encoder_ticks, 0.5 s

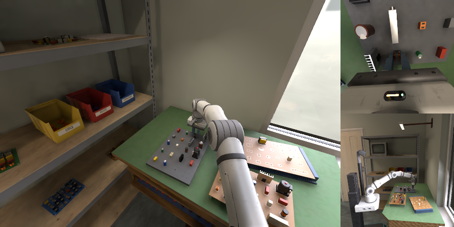R joints -19 60 50 0 70 31, 747 235 32, 0 1 -100, 21 98 1, 19. Torso joints 406. Base. Camera 9 177 659, 81 25 -54, 30 -96 0
1834,2726,2621,2051,2842,2397,19,406,0,0,2048

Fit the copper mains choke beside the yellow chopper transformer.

1842,2698,2606,2051,2886,2412,0,407,0,0,2048
